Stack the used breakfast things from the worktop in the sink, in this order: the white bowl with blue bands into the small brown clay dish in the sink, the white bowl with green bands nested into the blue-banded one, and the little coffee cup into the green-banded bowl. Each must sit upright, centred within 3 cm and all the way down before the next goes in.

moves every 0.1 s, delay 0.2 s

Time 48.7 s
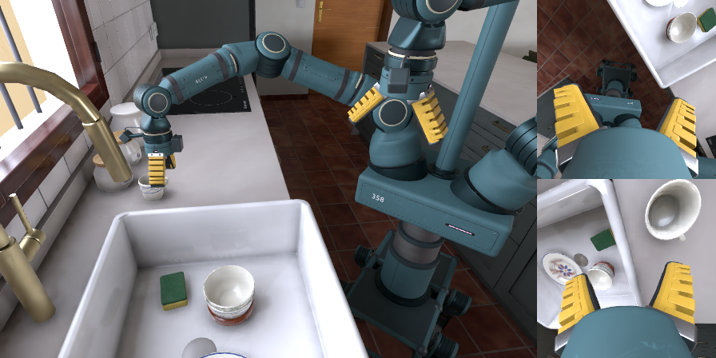C534 R430615429501599488494512599079e501553481 L549556369500600500421500561087e632502385

R476495522506491502500
R483496514504494502500
R490497508503496501500
R495498503502498501500
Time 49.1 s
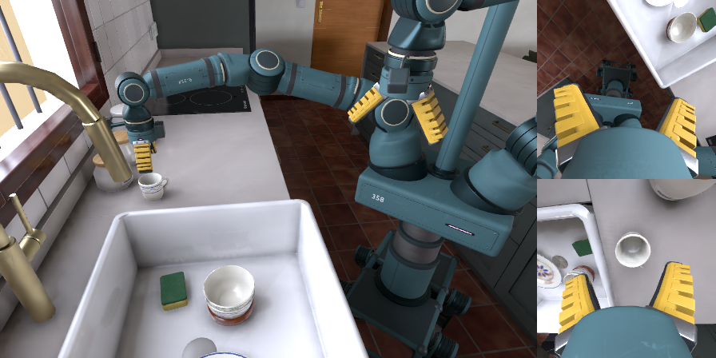C534 R418612441501600497479503598079e497562472 L549556369500600500421500561087e632502385

hold
hold
R500500500
R500501500
R500505500
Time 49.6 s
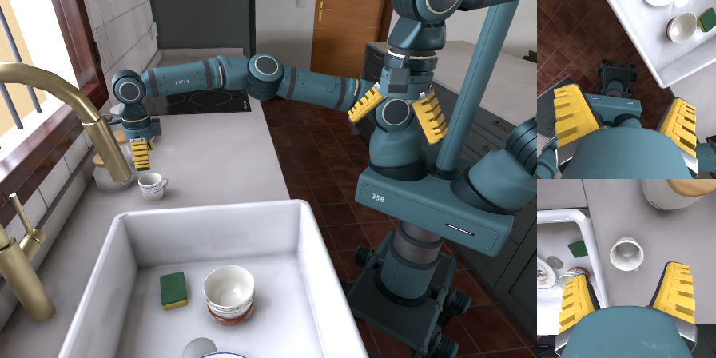C534 R416611442500600499477501597079e496564469 L549556369500600500421500561087e632502385

R500510500
R500519500
R499526500
R499529500
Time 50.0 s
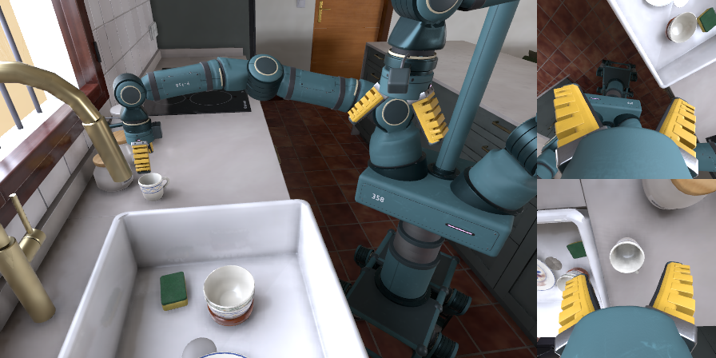C534 R416615442500600500477500597079e496565469 L549556369500600500421500561087e632502385

R500528500
R500520500
R501514500
R500507500
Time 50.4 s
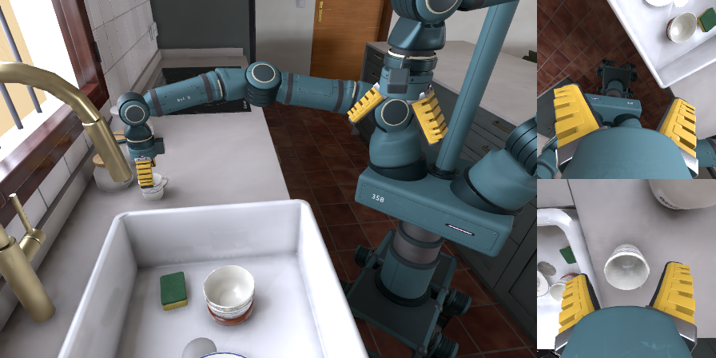C534 R416626442500600500477500597079e495570471 L549556369500600500421500561087e632502385

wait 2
R500499500500500500460
R500500500500500500460
R500500500500500500460
hold
